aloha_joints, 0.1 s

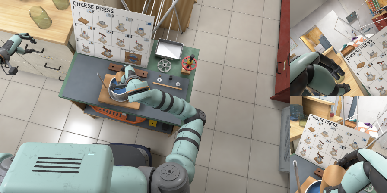R joints 54 32 -33 128 74 -119 129, 458 -27 264, 8 51 -86, 99 -15 0, 41, tips 13 10 105, 18 64 105, 3 65 106. L joints 30 82 -6 112 90 -54 42, 537 332 343, 37 -27 -89, -89 16 -42, 19, tips 13 -23 105, 18 -55 106, 3 -55 105. Torso joints 259. Base. Camera 132 -151 1069, 29 2 -96, 6 -100 0
[0.519, 1.427, -0.097, 1.949, 1.568, -0.947, 0.735, 0.24, 0.013, -0.023, 0.105, 0.018, -0.055, 0.106, 0.003, -0.055, 0.105, 0.934, 0.563, -0.582, 2.231, 1.295, -2.075, 2.245, 0.51, 0.013, 0.010, 0.105, 0.018, 0.064, 0.105, 0.003, 0.065, 0.106, 0.259, 0.000, 0.000, 0.000]

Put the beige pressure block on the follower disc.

[0.519, 1.427, -0.096, 1.950, 1.568, -0.946, 0.735, 0.24, 0.013, -0.023, 0.105, 0.018, -0.055, 0.106, 0.003, -0.055, 0.106, 0.867, 0.496, -0.666, 2.174, 1.097, -1.978, 2.201, 0.33, 0.014, 0.028, 0.102, 0.017, 0.053, 0.103, 0.004, 0.058, 0.104, 0.259, 0.000, 0.000, 0.000]
